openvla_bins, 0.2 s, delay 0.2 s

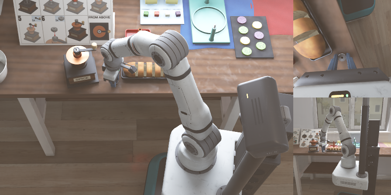R -135 -69 1781, -2 50 87, -33 82 -48, 27. Base. Camera 1533, 2 -49 -87

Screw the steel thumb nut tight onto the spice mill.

128 124 120 128 128 128 0 128 128 128
